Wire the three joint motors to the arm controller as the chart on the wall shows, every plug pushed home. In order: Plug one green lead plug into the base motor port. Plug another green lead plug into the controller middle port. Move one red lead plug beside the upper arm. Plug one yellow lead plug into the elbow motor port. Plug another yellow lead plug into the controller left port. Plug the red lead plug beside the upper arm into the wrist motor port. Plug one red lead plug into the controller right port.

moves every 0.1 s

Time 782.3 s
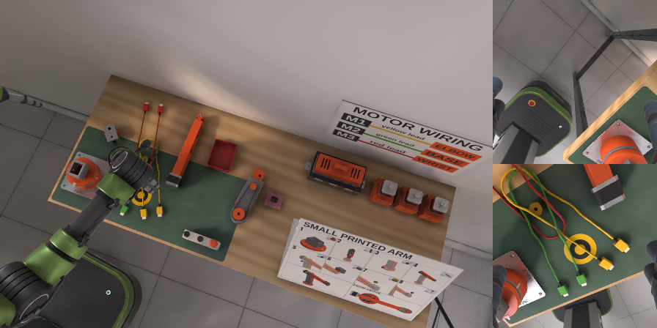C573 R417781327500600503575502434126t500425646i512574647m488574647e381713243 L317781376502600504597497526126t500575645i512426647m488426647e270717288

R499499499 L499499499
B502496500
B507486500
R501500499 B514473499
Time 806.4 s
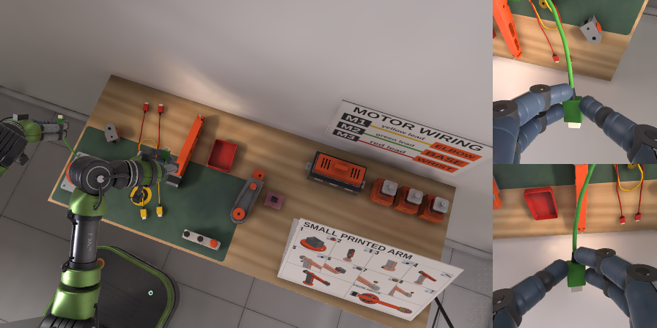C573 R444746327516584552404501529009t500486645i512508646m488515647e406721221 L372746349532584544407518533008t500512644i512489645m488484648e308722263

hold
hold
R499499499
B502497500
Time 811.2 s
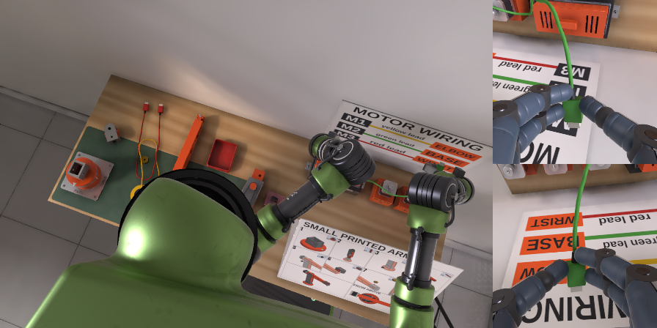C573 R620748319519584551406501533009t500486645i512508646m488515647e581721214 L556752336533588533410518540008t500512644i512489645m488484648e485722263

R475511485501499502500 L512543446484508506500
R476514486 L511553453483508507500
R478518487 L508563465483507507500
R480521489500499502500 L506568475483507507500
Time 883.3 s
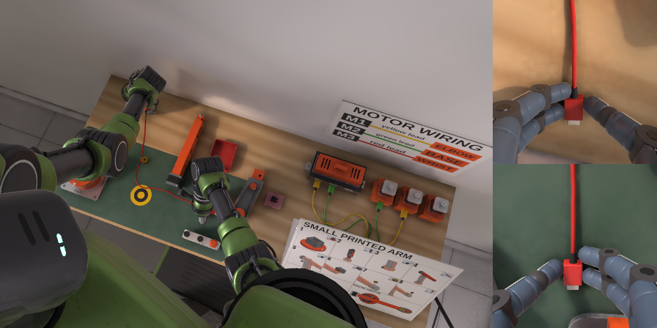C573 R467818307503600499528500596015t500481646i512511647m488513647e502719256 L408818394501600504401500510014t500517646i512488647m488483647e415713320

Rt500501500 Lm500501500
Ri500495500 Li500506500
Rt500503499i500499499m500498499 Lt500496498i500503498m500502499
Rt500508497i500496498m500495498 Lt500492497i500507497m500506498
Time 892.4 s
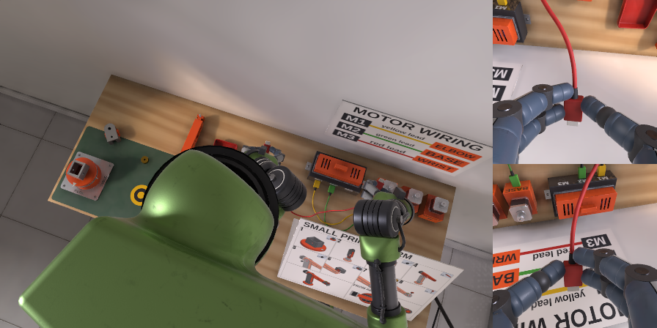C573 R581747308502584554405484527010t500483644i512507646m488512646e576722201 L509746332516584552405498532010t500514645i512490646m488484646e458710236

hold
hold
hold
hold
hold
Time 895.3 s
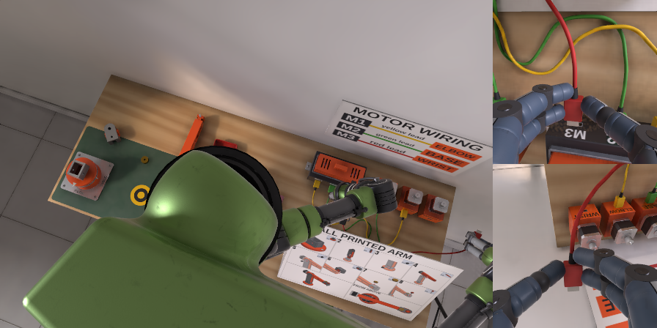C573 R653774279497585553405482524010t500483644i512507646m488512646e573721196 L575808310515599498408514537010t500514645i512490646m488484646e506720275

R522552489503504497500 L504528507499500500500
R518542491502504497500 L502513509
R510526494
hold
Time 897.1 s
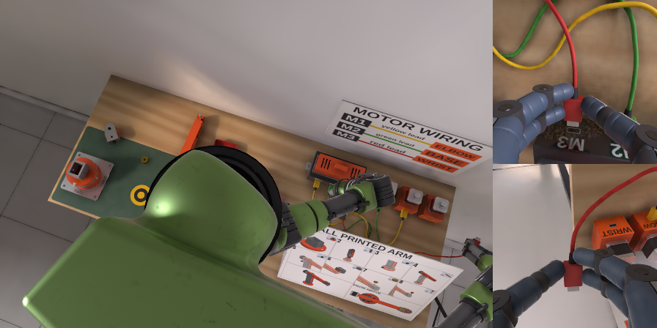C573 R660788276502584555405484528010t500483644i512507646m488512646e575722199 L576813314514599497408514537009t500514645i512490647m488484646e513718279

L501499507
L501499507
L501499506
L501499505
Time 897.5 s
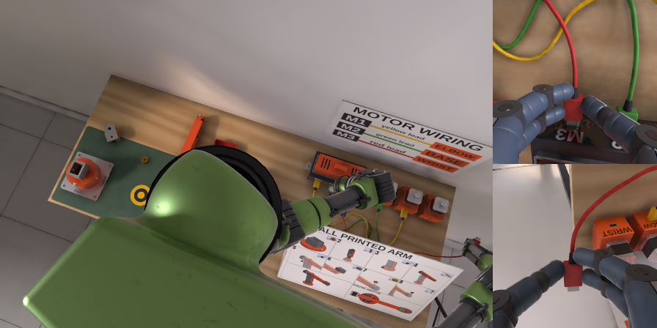C573 R660788276502584555405484528010t500483644i512507646m488512646e575722199 L576813316514599496408514537009t500514645i512490646m488484647e514718280

hold
hold
R499500501
hold
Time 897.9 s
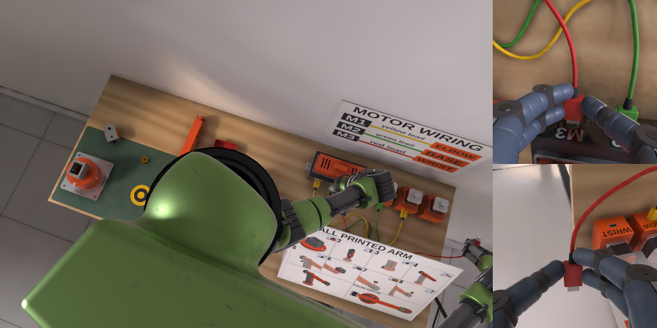C573 R660788276502584555405484528010t500483644i512507646m488512646e575722199 L576813317514599496408514537009t500514645i512490646m488484647e515718280

hold
L502499505t500485493i500514494m500513495
L503499507t500484492i500515493m500514494
L503499510t500483492m500515494
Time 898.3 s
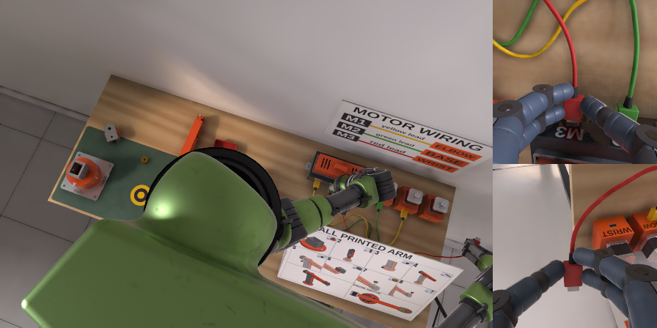C573 R660788276502584555405484528010t500483644i512507646m488512646e575722199 L577814317513599496408514537009t500513644i512490646m488484647e515717280

L504499511
L505498512
L504498511
L504498511
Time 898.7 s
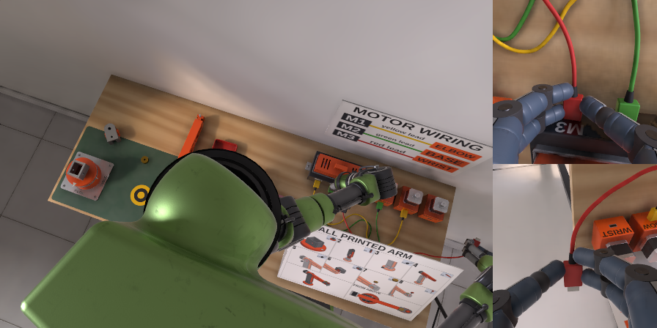C573 R660788276502584555405484528010t500483644i512507646m488512646e575722199 L577814318513599495408514537009t500513644i512490647m488484647e517717282

hold
hold
hold
L503498507
L502499504
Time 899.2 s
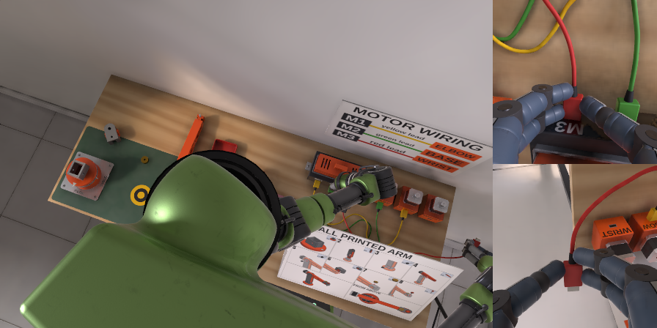C573 R659788276502584555405484528010t500483644i512507646m488512646e575722199 L577814318513599495408514537009t500513644i512490647m488484647e517717282

L501499501
L500499499
hold
hold
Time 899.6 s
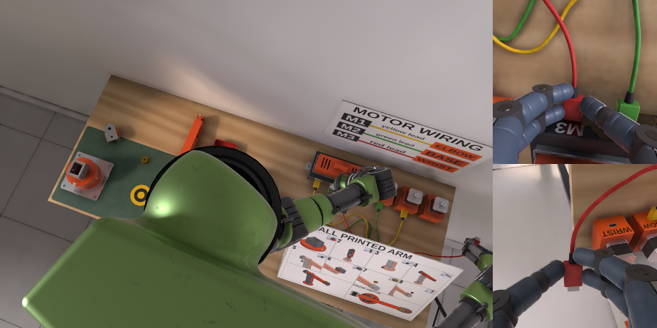C573 R660788277502584555405484528010t500483644i512507646m488512646e575722199 L577814318514599496408514537009t500513644i512490646m488484647e516717281

hold
hold
Lt500486494i500513494m500513495
Lt500495498i500503498m500506498
Lt500506501i500492500m500497500
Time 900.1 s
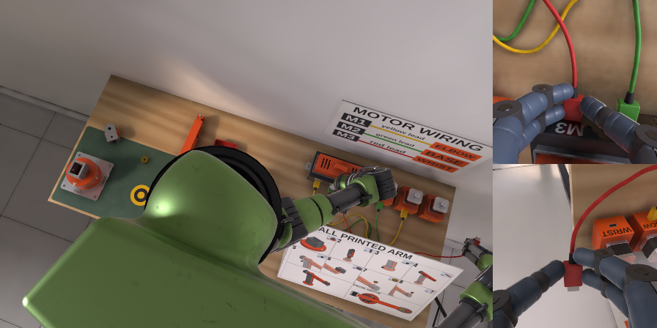C573 R660788276502584555405484528010t500483644i512507646m488512646e575722199 L577814318514599496408514537009t500513644i512490646m488484647e516717281

Lt500510501i500488500m500494500
Lt500510502i500487501m500494500
Lt500506501i500490501m500495500
Li500497500m500496500
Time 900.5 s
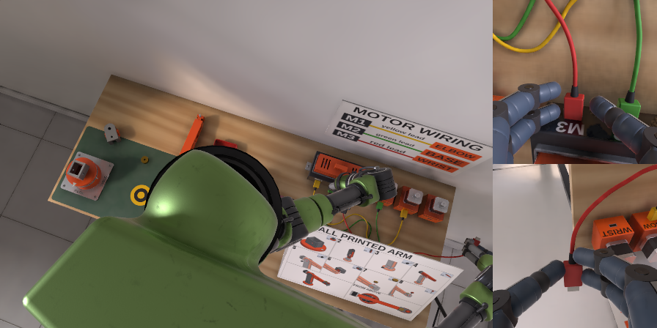C573 R660788276502584555405484528010t500483644i512507646m488512646e575722199 L577813318514599497408514537028t500523646i512477647m488479647e516717281

hold
Li500502500m500497500
Lm500498500
Li500501500m500499500
hold
R492500503496499502500 L499495499m500501500
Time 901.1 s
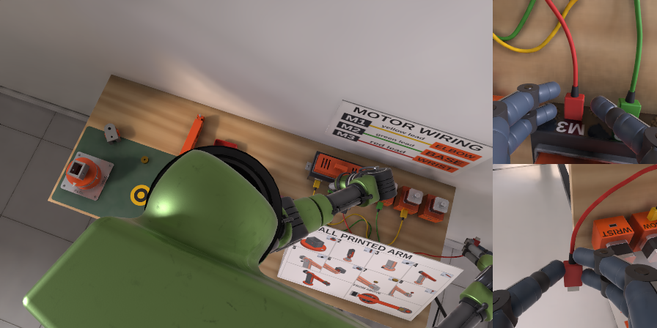C573 R659788276502584554405484528010t500483644i512507646m488512646e575722199 L577813318514599497408514537029t500524646i512478647m488476646e515717281

R481502509489496505500 L498488497
R467508518480494508500 L497479495
R455517525470492510500 L496472493m500501500
R454529526467493508500 L495466493499500498500m500501500
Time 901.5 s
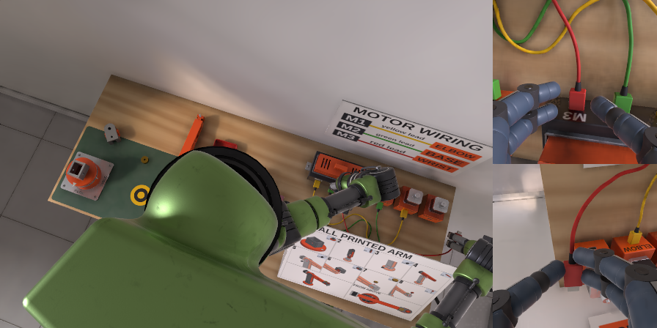C573 R650792281493593536405482525010t500483644i512507646m488512646e579721203 L577807317514599497408514537029t500524646i512478647m488477646e512718279

R463541524469494505500 L494463492496499493500m500501500
R476549518477496503500 L492463490492498486500
R489550515487498501500 L488463485488498478500
R498539511 L484468481488497475500
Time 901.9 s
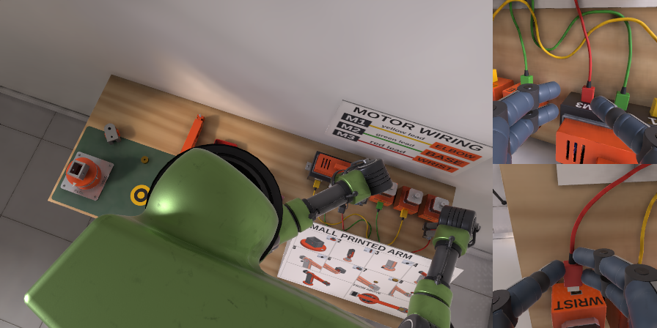C573 R640810288487599505404487525010t500483644i512507646m488512646e588719219 L574793313532594488412534532028t500524646i512478647m488478646e499721274

R502522509 L482477478489498475500
R502507506 L486486481492498481500
L492494488
R500500501
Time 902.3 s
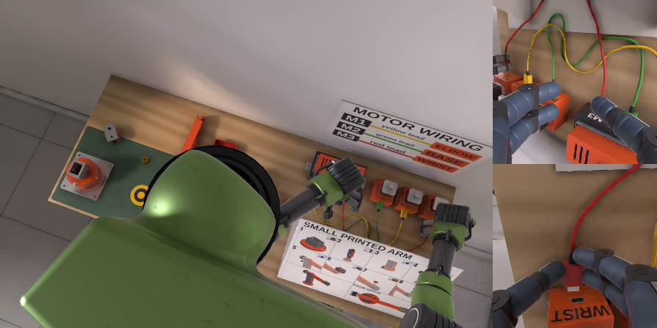C573 R640813290488599505404487525010t500483644i512507646m488512646e591717225 L571788307551584482420554527028t500524646i512478647m488478646e485721266

L499500499500500499500
hold
hold
L499499499
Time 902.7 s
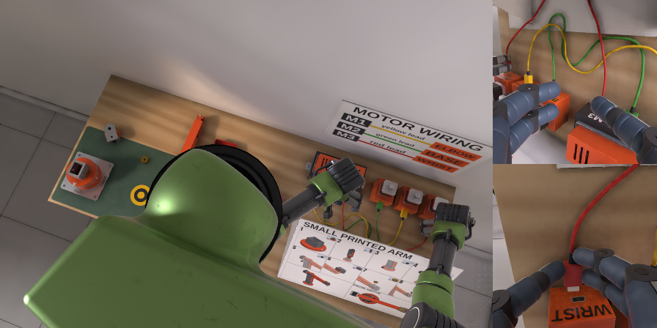C573 R641814290488599505404487525010t500483644i512507646m488512646e591717226 L571788307551584482420554527028t500524646i512478647m488478646e484721265

Rt500512496i500491497m500491497
R499498502500499502500t500513495i500491496m500490496
R499498504500499503500i500490496
R500498507501499504500t500513495m500489496
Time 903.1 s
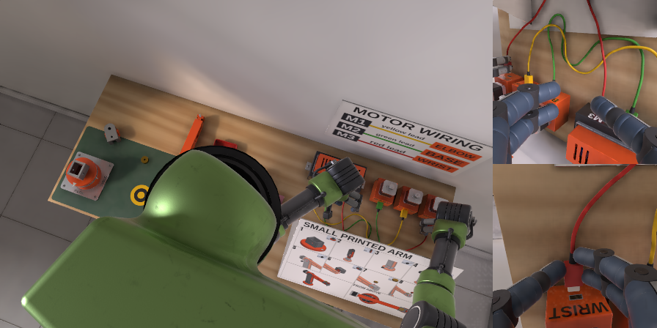C573 R640813291485599505404485524010t500483644i512507646m488513646e592716227 L571788307551584482420554527028t500524646i512478647m488478646e484721265

R500498507
R501499507
R501499507
R502499506500499500500
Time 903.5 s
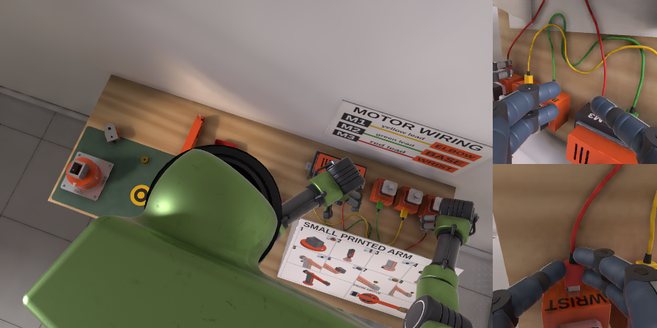C573 R641813294483598505404483524010t500484644i512507646m488513646e594715229 L571788307551584482420554527028t500524646i512478647m488478646e484721265

R501499505
R501498504
hold
hold
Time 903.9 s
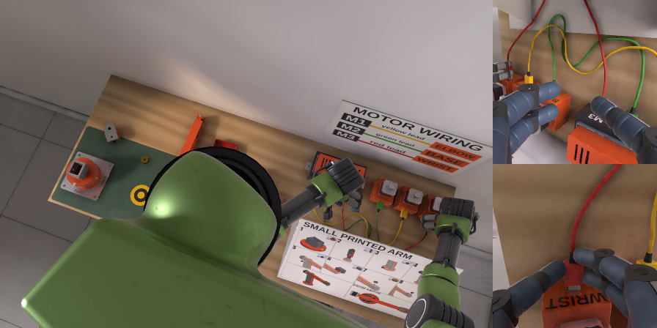C573 R641813294483598505404483523010t500484644i512507646m488513646e594714230 L571788306551584482420554527028t500524646i512478647m488478646e484721265

R500499501
R500499500
R499499498
R499499498
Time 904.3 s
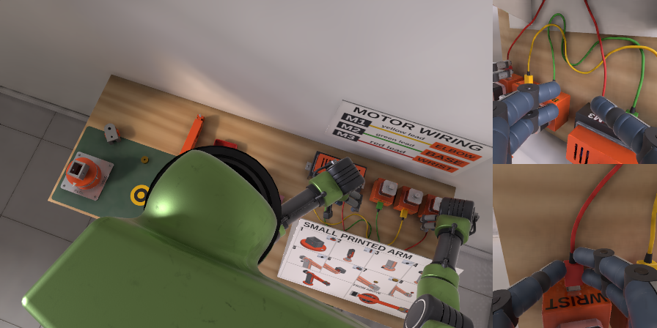C573 R641813294483598505404483523010t500484644i512507646m488513646e594715230 L571788307551584482420554527028t500524646i512478647m488478646e485721265

R500499499
R500499501
R501499503
R501499505
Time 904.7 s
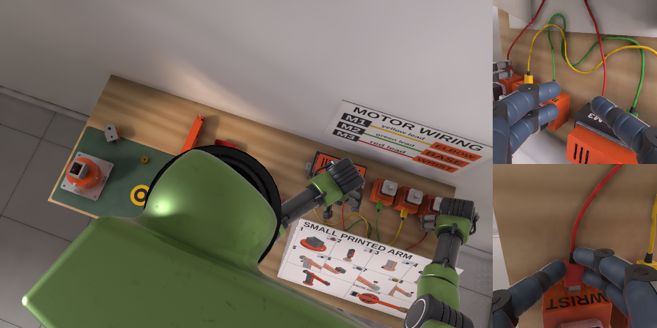C573 R641813294483598505404483523010t500484644i512507646m488513647e594715230 L571788307551584482420554527028t500524646i512478647m488478646e484721265

hold
hold
hold
R502498506t500515494i500488494m500487494
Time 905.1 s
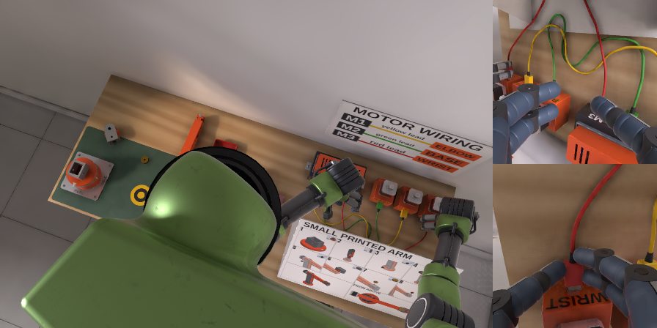C573 R641814294483598505404483523009t500484644i512508646m488513646e595714231 L571788307551584482420554527028t500524646i512478647m488478646e485721265

R503498508t500516493i500487494m500486494
R504497510
R504497512t500516493i500486494
R504497513m500485494
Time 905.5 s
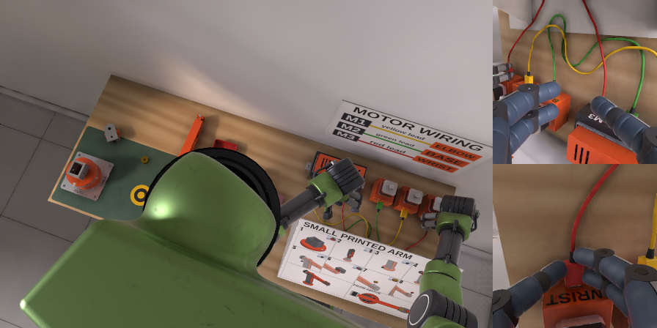C573 R642813296483598504404483523009t500484644i512507646m488513646e596713233 L571788306551584482420554527028t500524646i512478647m488478646e485721265

R504497514
hold
R504497511
hold
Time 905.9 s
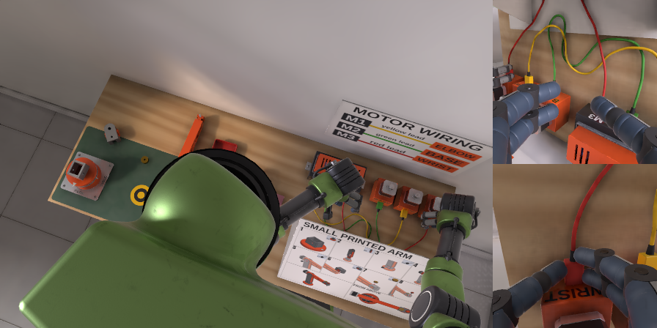C573 R642814296483598503404482524009t500484644i512508647m488513646e597712235 L571788306551584482420554527028t500524646i512478647m488478646e485721265

hold
R503498508
R502498504
R500498502
R500498500
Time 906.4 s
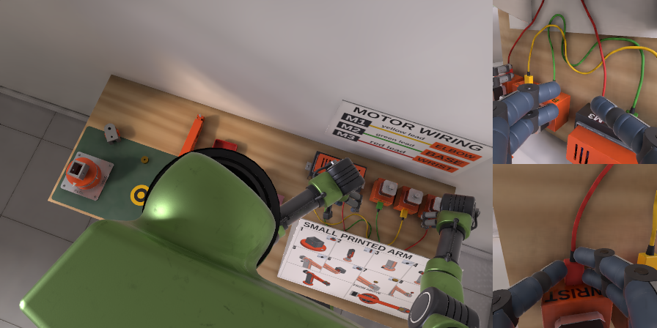C573 R642814296483598504404483523009t500484644i512508647m488513646e596713234 L571788306551584482420554527028t500524646i512478647m488478646e485721265

R500498500
hold
hold
hold
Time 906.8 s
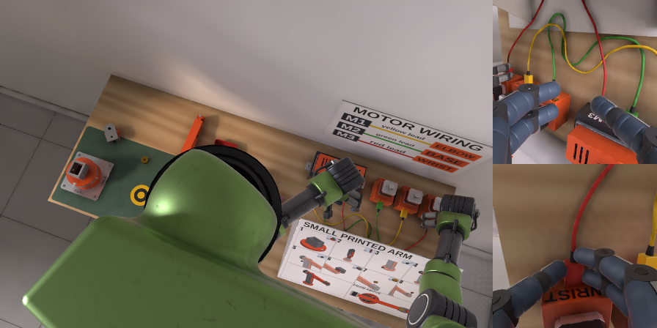C573 R642813296483598505404483523009t500484644i512508647m488513647e595714232 L571788307551584482420554527028t500524646i512478647m488478646e484721265

Rt500514494i500488494m500487494
Rt500506498i500499497m500496497
Rt500496501i500510500m500505500
Rt500493502i500514501m500509500
Rt500492502i500514501m500508500
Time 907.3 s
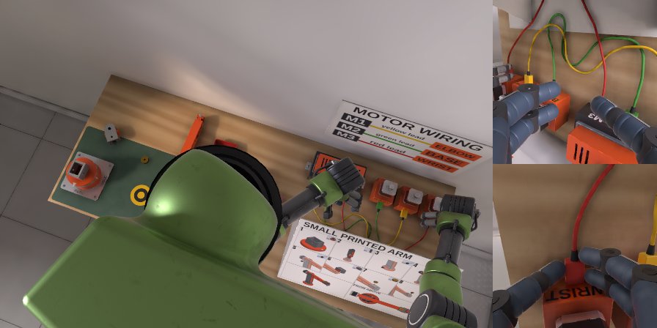C573 R642813296483598505404483523018t500482645i512515646m488517646e595713232 L571788307551584482420554527028t500524646i512478647m488478646e484721265

Ri500510500
Rt500498500i500503500
Rm500501500
Ri500498500
Ri500499500m500499500
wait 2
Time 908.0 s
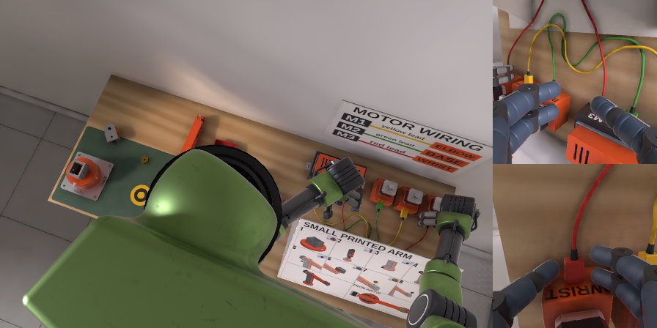C573 R642813296483598505404483523028t500477645i512522647m488522646e595714232 L571788307551584482420554527028t500524646i512478647m488478646e484721265

R498495498 L499497500t500508500i500491500m500492500
R498488496 L498493501t500516500i500483500m500483500
R497478495 L497489503501499499500t500523500i500476500m500476500
R497470493 L496484505502499499500t500526500i500473500m500473500
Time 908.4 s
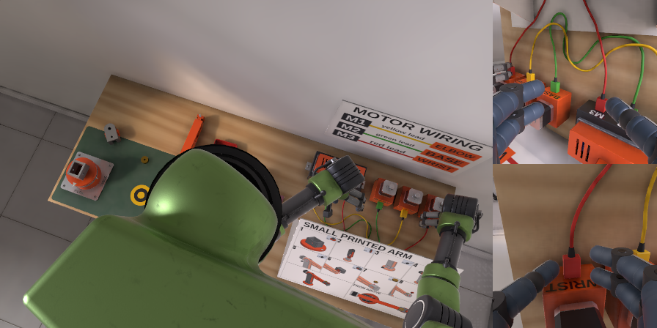C573 R641808295484599505404483523028t500477645i512522647m488522646e593715229 L570786308551584482421554527065t500542646i512460647m488459647e484721265

R497465492501497501500 L495482507503499499500t500524500i500476500m500476500
R498463492504492502500 L495481508503500499500
R498462494509484502500 L494482510503500499500t500508499i500492499
R498463494513476501500 L493483511
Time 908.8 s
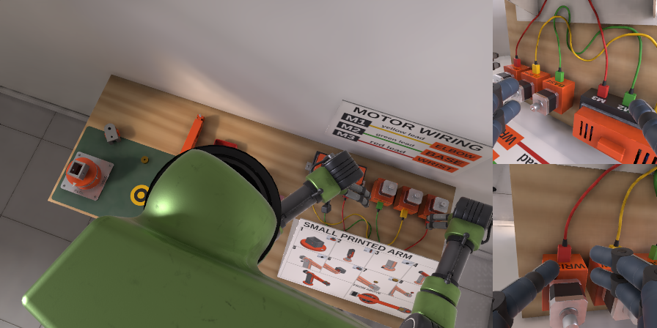C573 R641796293481598509403480510028t500477645i512522647m488522646e589718220 L569779311553584486421554529104t500561646i512440647m488440647e483721264

R498463495516471499500 L492486513502499499500
R499462495518469495500 L491488515503499499500
R498462493519470490500 L490491516
R496464491519472485500 L490493517503499500500
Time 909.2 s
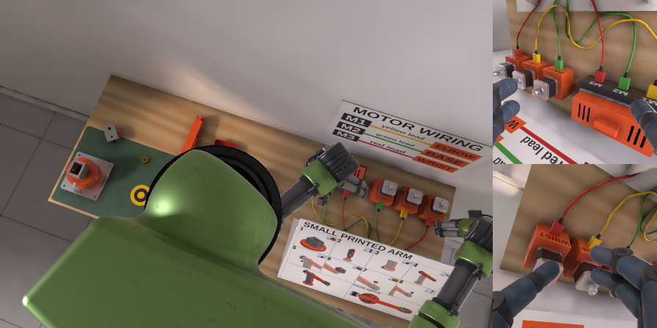C573 R640784292480596521404486475028t500477645i512522647m488522646e582721207 L566776316553584488421554529105t500562645i512439647m488440647e483721263

R494468488517477483500 L490495516503499500500
R494474486515482483500 L491496514
R495482488511488487500 L494497510502499500500
R497491493506493492500 L497498506
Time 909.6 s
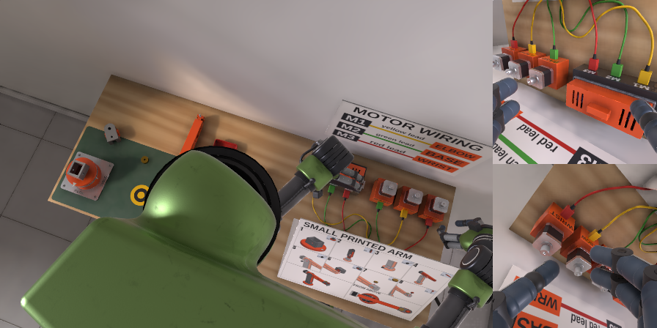C573 R639774287493593536413512451028t500477645i512522647m488522646e572721195 L563774321554584491421554530105t500562645i512439647m488440647e483721263

hold
hold
hold
L499499499
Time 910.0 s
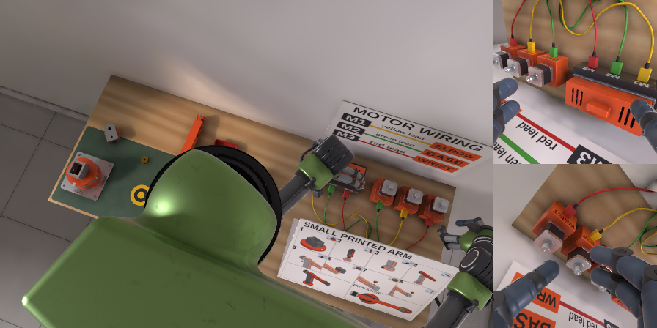C573 R639774288494593537414514450028t500477645i512522647m488522646e571721193 L563774322553584491421553530105t500562645i512439647m488440647e483721263

hold
R498499498
R498499498 L498499498
L499499498
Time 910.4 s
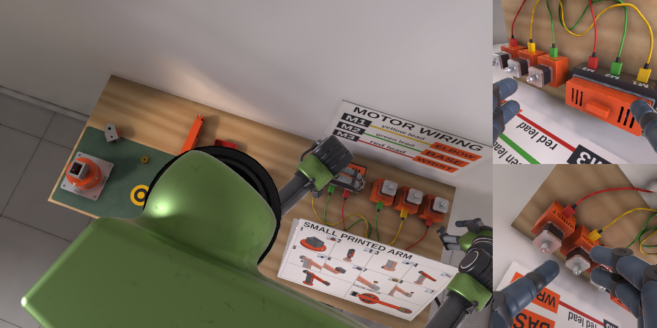C573 R639774287493593537414514450028t500477645i512522647m488522646e570721193 L562774321553584491421553530105t500562645i512439647m488440647e483721263

R499500498
hold
hold
hold
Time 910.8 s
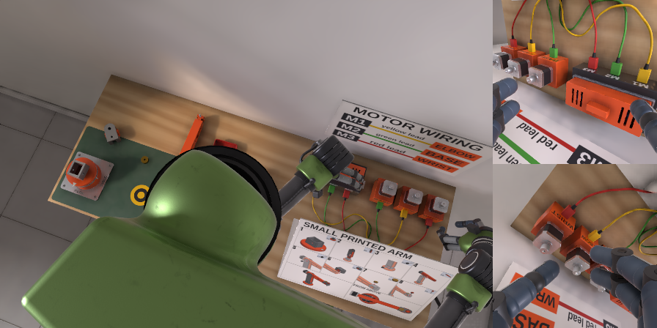C573 R639774287493593537414514450028t500477645i512522647m488522646e570721193 L563774321553584491421553530105t500562645i512439647m488440647e483721262

hold
hold
hold
hold
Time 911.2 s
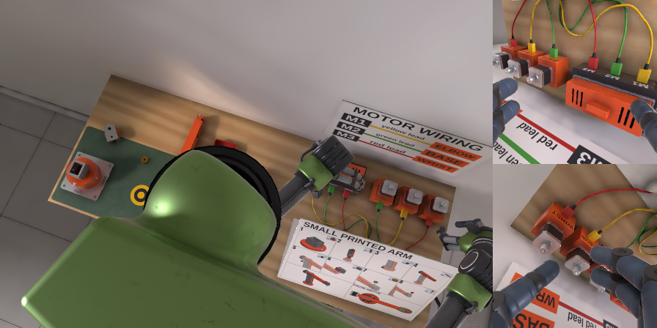C573 R639774287493593537414514450028t500477645i512522647m488522646e570721193 L563774321553584491421553530105t500562645i512439647m488440647e483721262

hold
hold
hold
hold
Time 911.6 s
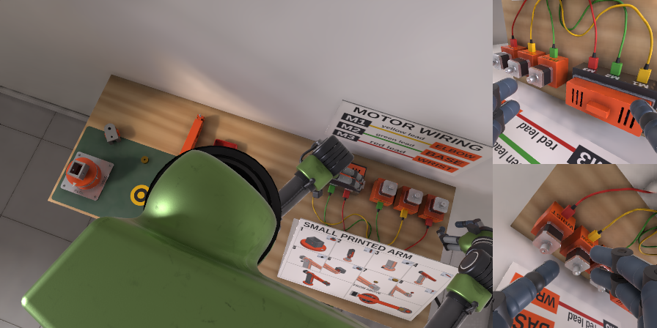C573 R639774287493593537414514450028t500477645i512522647m488522646e570721193 L563774321553584491421553530105t500562645i512439647m488440647e483721262

done
